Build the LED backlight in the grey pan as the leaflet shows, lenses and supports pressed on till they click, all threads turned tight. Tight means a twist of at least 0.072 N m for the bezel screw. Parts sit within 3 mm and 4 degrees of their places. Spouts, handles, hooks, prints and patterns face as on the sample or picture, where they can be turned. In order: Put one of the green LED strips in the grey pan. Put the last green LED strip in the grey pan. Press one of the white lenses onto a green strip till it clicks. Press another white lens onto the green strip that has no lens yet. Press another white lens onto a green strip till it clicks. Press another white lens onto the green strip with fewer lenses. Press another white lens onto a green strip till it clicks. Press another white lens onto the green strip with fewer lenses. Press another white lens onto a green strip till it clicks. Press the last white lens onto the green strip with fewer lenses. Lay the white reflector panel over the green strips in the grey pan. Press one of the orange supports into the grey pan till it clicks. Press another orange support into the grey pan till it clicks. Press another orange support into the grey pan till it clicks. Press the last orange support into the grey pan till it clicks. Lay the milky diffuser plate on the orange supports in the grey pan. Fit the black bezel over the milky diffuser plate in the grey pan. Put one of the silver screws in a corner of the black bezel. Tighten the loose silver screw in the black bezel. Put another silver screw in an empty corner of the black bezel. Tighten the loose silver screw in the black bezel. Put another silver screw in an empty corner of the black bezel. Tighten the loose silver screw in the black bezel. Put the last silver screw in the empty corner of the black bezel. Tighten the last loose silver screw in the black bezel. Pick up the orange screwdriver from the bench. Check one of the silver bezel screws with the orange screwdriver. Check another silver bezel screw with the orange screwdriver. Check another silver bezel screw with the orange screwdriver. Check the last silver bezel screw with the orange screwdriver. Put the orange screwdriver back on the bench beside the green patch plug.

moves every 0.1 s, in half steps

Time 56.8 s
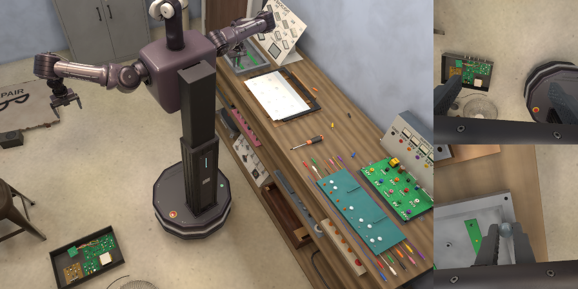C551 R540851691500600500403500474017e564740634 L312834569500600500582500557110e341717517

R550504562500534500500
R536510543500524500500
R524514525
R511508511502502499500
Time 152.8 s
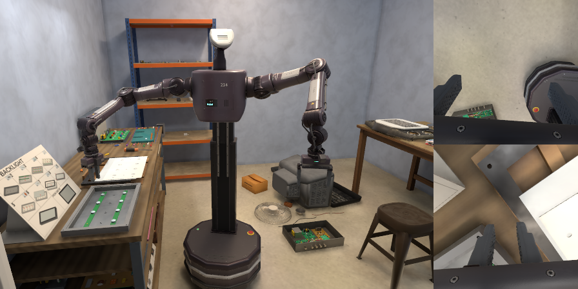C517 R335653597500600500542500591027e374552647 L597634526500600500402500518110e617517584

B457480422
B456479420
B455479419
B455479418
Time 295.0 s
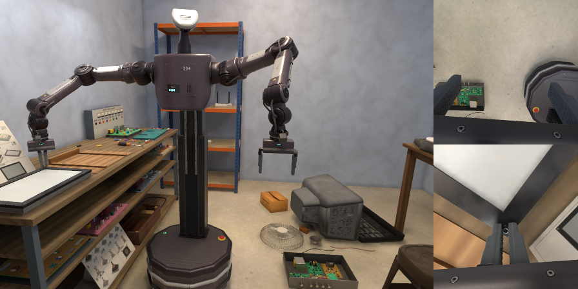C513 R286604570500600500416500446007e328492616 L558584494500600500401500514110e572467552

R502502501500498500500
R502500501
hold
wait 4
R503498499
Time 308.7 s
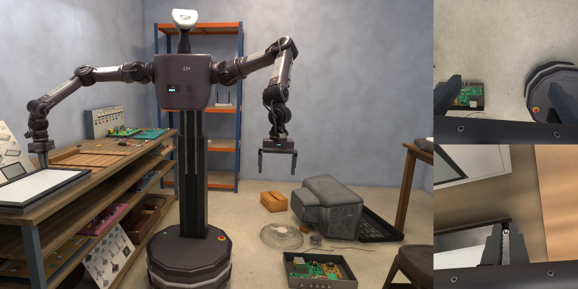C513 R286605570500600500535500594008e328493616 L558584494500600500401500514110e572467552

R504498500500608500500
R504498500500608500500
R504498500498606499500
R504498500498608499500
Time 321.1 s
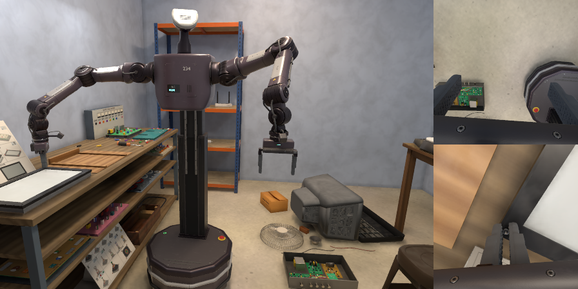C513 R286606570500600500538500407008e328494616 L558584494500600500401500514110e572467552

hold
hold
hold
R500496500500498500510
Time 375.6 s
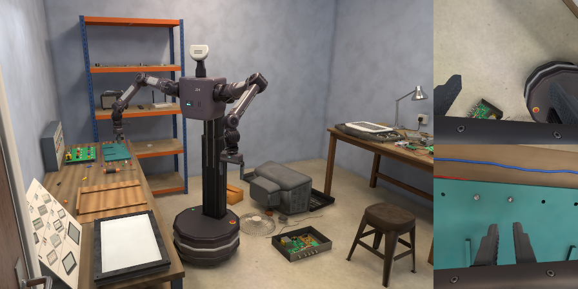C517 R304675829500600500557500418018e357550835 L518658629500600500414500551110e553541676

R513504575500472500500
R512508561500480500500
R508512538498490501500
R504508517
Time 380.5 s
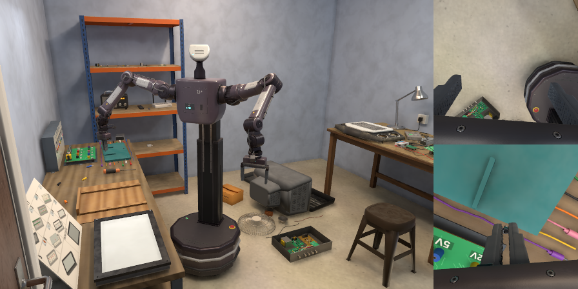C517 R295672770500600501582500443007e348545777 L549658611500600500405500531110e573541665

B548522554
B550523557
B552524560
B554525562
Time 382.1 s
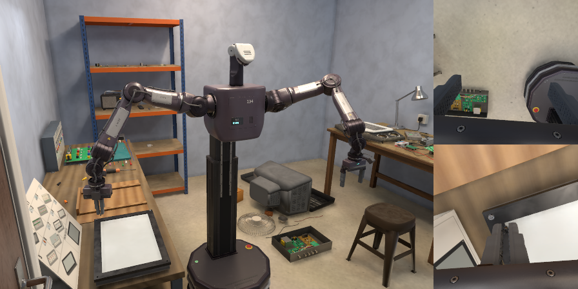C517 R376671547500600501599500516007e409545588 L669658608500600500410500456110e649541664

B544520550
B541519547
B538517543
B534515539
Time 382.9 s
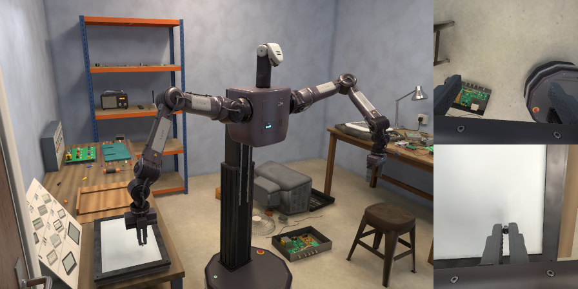C517 R434671496500600500592500539007e456545545 L704659627500600500423500436110e671541676

B513505515
B509503509
B504502504
hold
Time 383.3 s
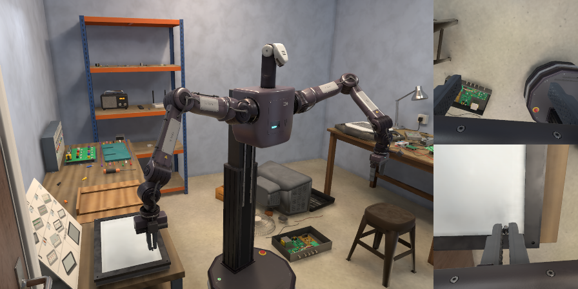C517 R442671491500600500591500542007e463545540 L708659630500600500425500434110e673541678

hold
hold
hold
hold
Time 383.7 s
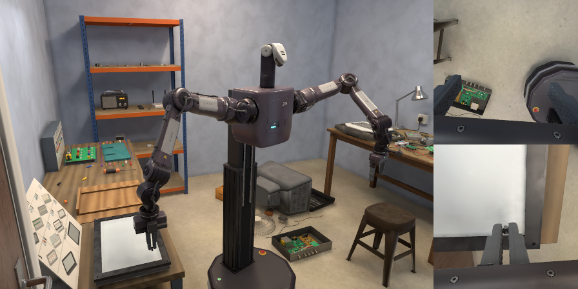C517 R442671491500600500591500542007e463545540 L708658630500600500425500434110e673541677

hold
hold
hold
R513498497500494500500
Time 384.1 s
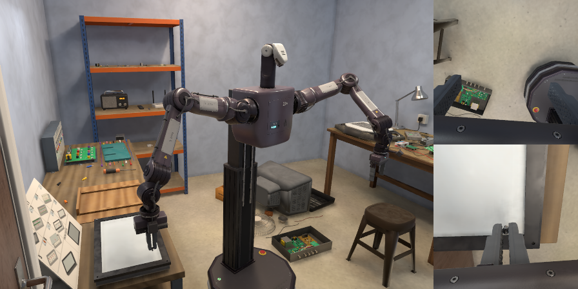C517 R442671491500600500591500542007e463545540 L708658630500600500425500434110e673541677

R532500489500488500500
R550502482500482500500
R559502477500478500500
R551500480500482500500
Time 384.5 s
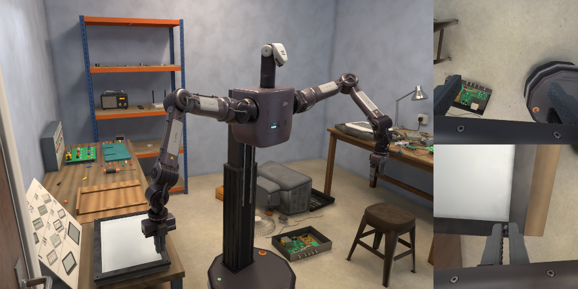C517 R452672487500600500584500554007e464546539 L708658630500600500425500434110e673541677

R534498487500480500500
R516498494499450498500
R506498501499416498500
R500498503498400501500
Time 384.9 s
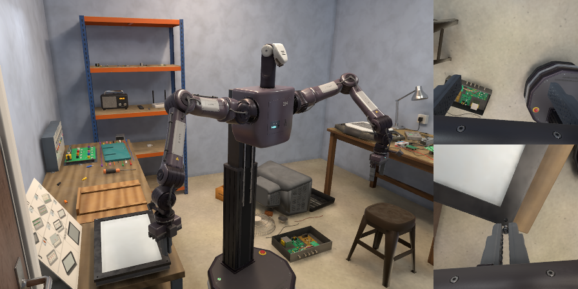C517 R457672485500600500558500581007e465546537 L708658630500600500425500434110e673541677

R500498503498396501500
R500498500500396500500
R498498501500396500500
R500498503500396500500
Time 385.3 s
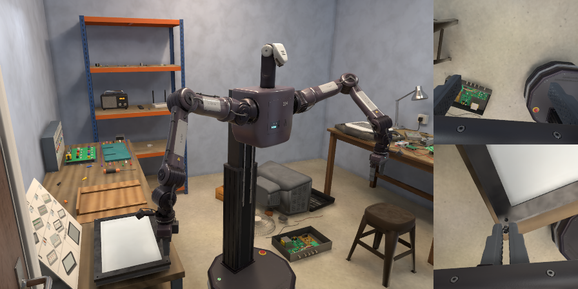C517 R456672484500600500483500599007e468544535 L708658630500600500425500434110e673541677

R500498503500398500500
R498498501499398498500
R500498503499396498500e526490481
R500498503500396500500
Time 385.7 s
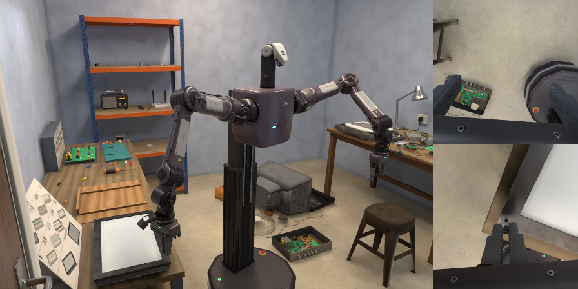C517 R456672484500600500418500557007e472542532 L708658630500600500425500434110e673541677

R500498503500396500500
R500498503499396498500
R500498503499398498500
R500498503500398500500
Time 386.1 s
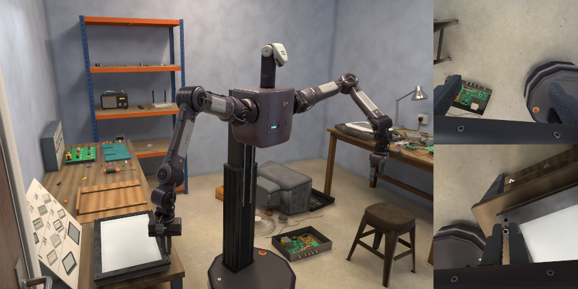C517 R456672485500600500402500482007e478541528 L708658630500600500425500434110e673541677

R500498503498396501500
R500498503500396500500
R498498501500396500500
R498498501499396498500
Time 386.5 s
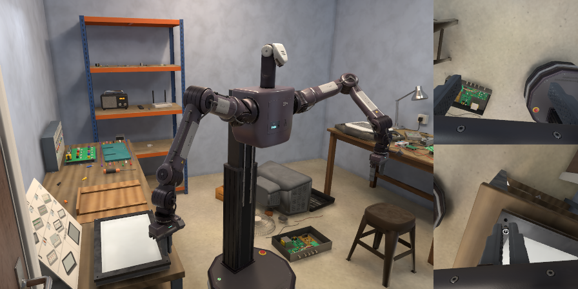C517 R456672485500600500444500417007e485540523 L708658630500600500425500434110e673541677

R500498503499404498500e537506479
R498498501500442500500
R500498503500480500500
hold
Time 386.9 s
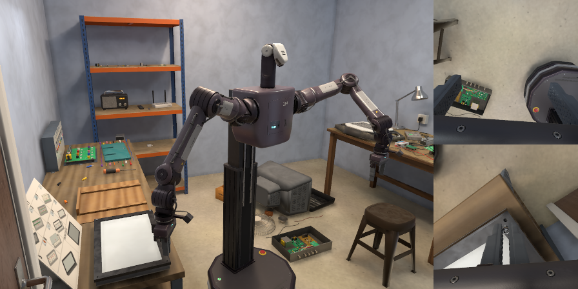C517 R457672485500600500487500401007e490542521 L708658630500600500425500434110e673541677

hold
R498510501
R500522500
R501522502
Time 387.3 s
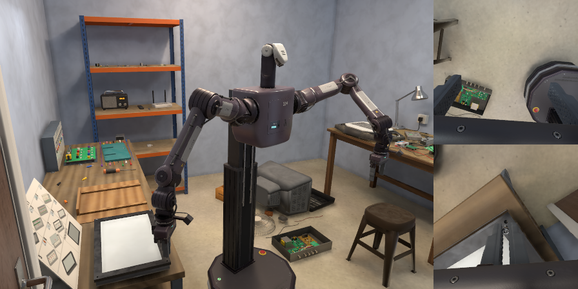C517 R457675485500600500487500401007e489544520 L708658630500600500425500434110e673541677

R500514503e487510503
R500510503e485508504
R501506502e490506503
R500506503e496506501
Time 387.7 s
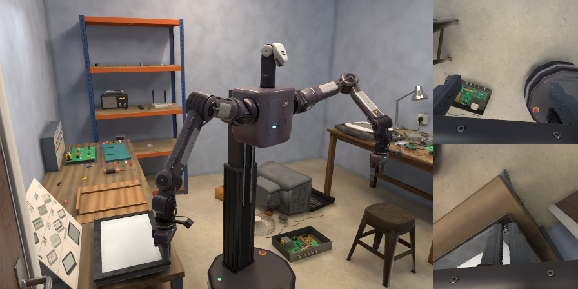C517 R457678485500600500486500401007e486545521 L708658630500600500425500434110e673541677

R500504503e497506500
R498504504
R500504503
hold
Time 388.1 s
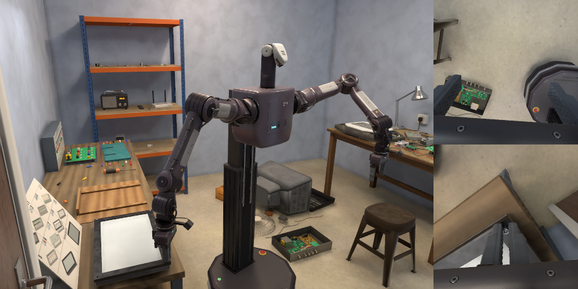C517 R457679485500600500487500401007e485547521 L708658630500600500425500434110e673541677

hold
R498500501500544500500
R500500500500586500500
R498500501500602500500
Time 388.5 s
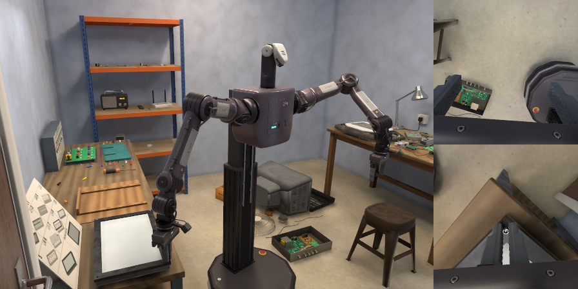C517 R457679485500600500456500410007e482546523 L708658630500600500425500434110e673541677

R498500501500604500500
R498500501500604500500
R498500501500602500500
R498500501498602501500
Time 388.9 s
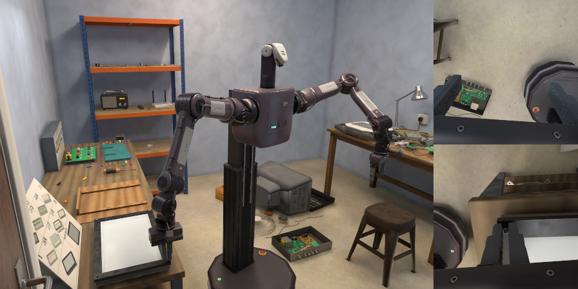C517 R457679485500600500405500468007e475547527 L708658630500600500425500434110e673541677

R498500501498604501500
R498500501500602500500
R500500503500602500500
R500500503500604500500
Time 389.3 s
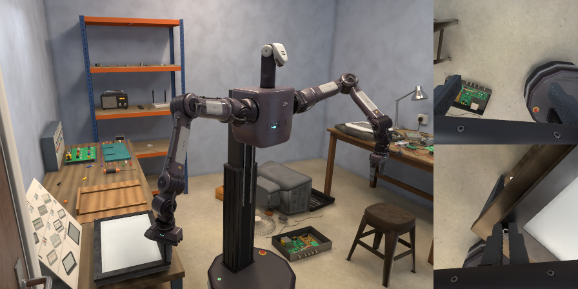C517 R456679485500600500410500544007e471548531 L708658630500600500425500434110e673541677

R500500503500604500500
R500500503500602500500
R500500503500602500500
R500500503500602500500
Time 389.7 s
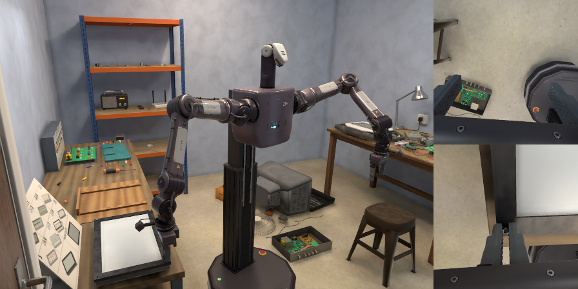C517 R456679485500600500459500591007e467550534 L708658630500600500425500434110e673541677

R501500502500602500500
R501500502500602500500
R501500502500604500500
R501500502500604500500
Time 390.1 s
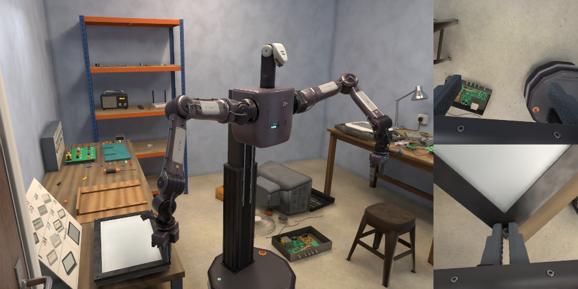C517 R456679485500600500545500590007e465552535 L708658630500600500425500434110e673541677

R501500502500602500500
R501500502499602498500
R501500502497596500500
R501500502500560500500
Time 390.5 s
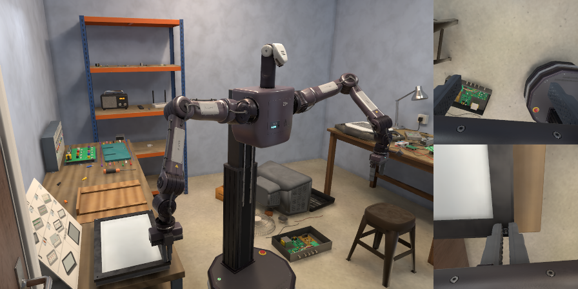C517 R456679485500600500594500534007e464553537 L708658630500600500425500434110e673541677

R501500502500520500500
hold
hold
R500500500500498500510
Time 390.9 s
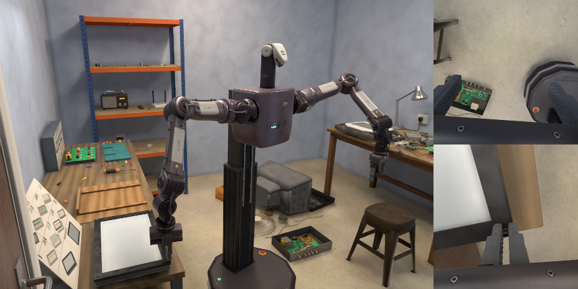C517 R456679485500600500597500525007e464553537 L708658630500600500425500434110e673541677

R500500500500490500507
R500500500499452498500
R500500500499412498500
R500500500500394500500
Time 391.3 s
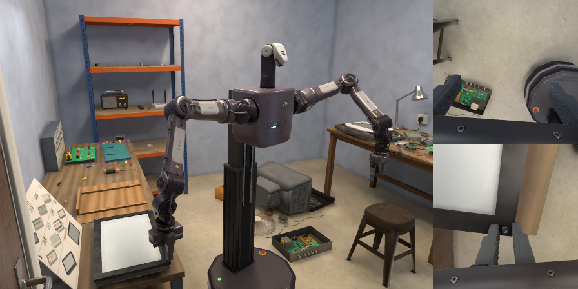C517 R457679485500600500576500565014e464553536 L708658630500600500425500434110e673541677

R497500503500392500500
R497498503500392500500
R500498503500392500500
R500498503500392500500e514490488
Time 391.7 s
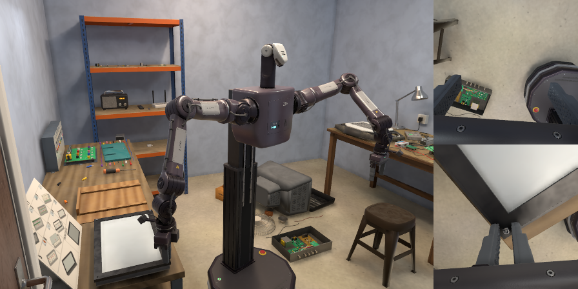C517 R456679485500600500504500600014e466552535 L708658630500600500425500434110e673541677

R500498503499392498500
R500498503500392500500
R501498502498392501500
R500498503497392500500
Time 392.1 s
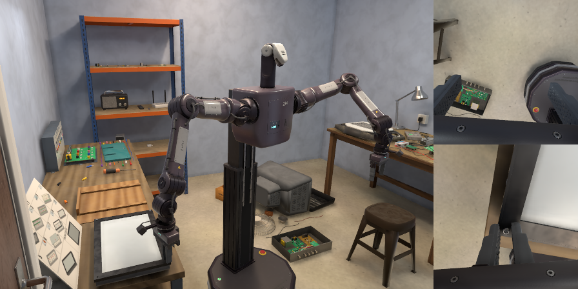C517 R456680485500600500430500571014e469550532 L708658630500600500425500434110e673541677

R497498503499394498500
R498498501500394500500
R500498503500392500500
R500498503500392500500
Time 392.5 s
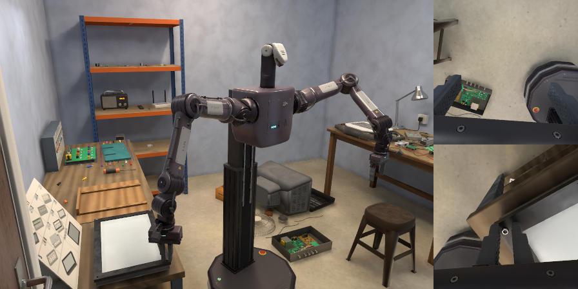C517 R456679485500600500400500497014e472548530 L708658630500600500425500434110e673541677

R500498503500394500500
R500500503500394500500e530494480
R500498503500392500500
R500498503500392500500
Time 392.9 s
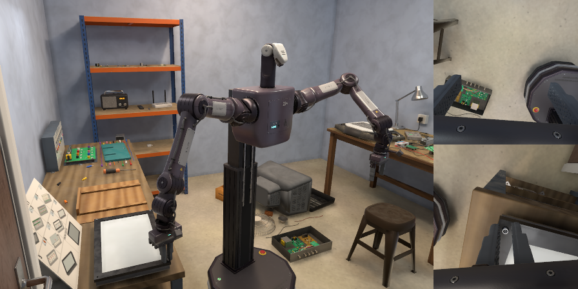C517 R456680485500600500434500425014e478547525 L708658630500600500425500434110e673541677

R500498500499394498500
R498498501499394498500
R500498503500392500500e524504485
R500498503500392500500e513500494
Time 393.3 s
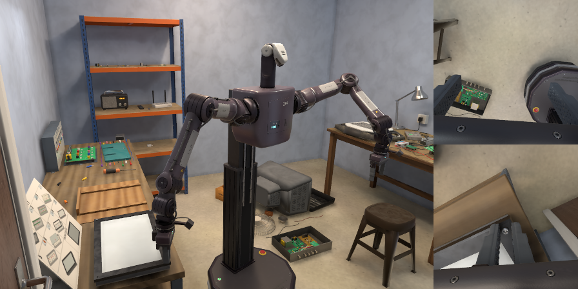C517 R456680485500600500510500400014e484547522 L708658630500600500425500434110e673541677

R500498503500400500486
R498498501500440500500
R498498501500490500500
R500498503500544500500
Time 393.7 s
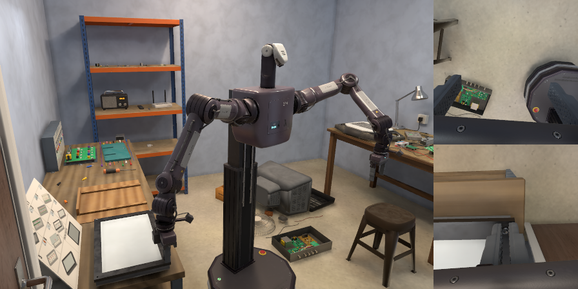C517 R456680485500600500539500408008e486547520 L708658630500600500425500434110e673541677

R500498503500586500500
R500498503499606498500
R500498503499608498500
R500498503500608500500
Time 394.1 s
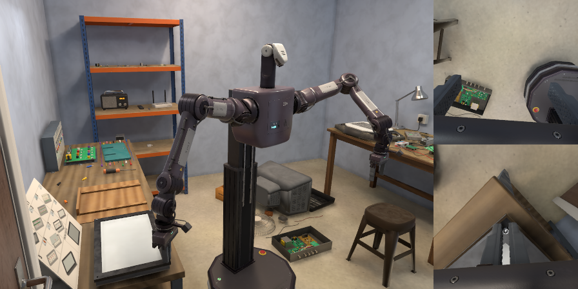C517 R456680485500600500462500407008e479547525 L708658630500600500425500434110e673541677

R500498500500608500500
R500498500500606500500
R500498500498606501500
R500498500498608501500
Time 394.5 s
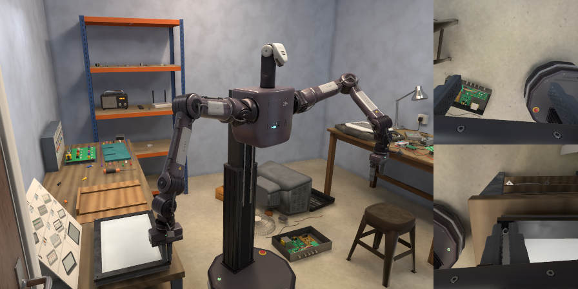C517 R456680485500600500406500465008e473548529 L708658630500600500425500434110e673541677

R500498500500608500500
R498498501500608500500
R498498501498608501500
R498498501498606501500
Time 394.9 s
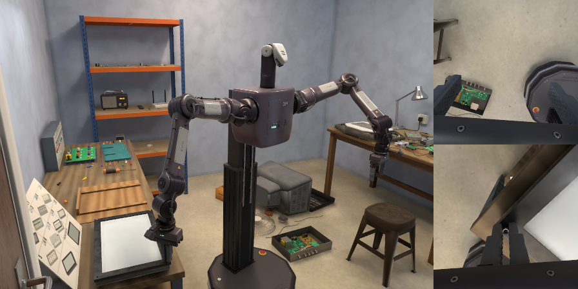C517 R457680485500600500411500545008e469550532 L708658630500600500425500434110e673541677

R498498501500606500500
R498498501500608500500
R498498501500608500500
R498498501500608500500
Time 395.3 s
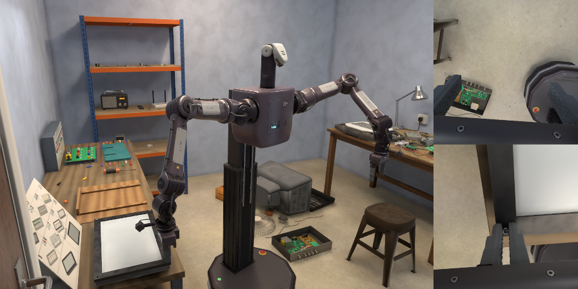C517 R457680485500600500472500596008e466551534 L708658630500600500425500434110e673541677

R498498501498608501500
R498498501498608501500
R498498501500608500500
R498498501500608500500
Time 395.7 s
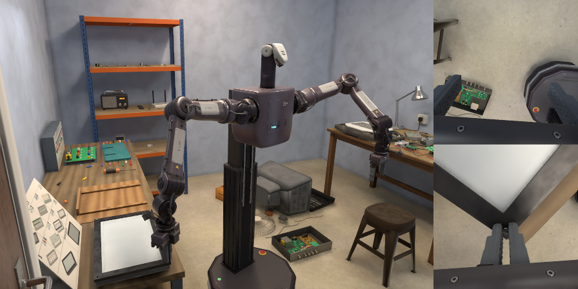C517 R457680485500600500542500591008e465553536 L708658630500600500425500434110e673541677

R497498503500606500500
R497498503500608500500
R498498504500600500500
R500498503500562500500
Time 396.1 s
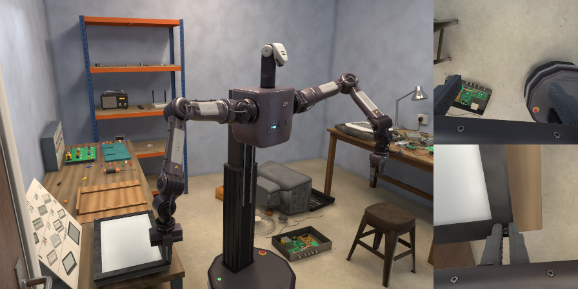C517 R456680485500600500596500528008e463554537 L708658630500600500425500434110e673541677

R500498503500522500500
hold
hold
R500498503500498500510
R498498504500490500507
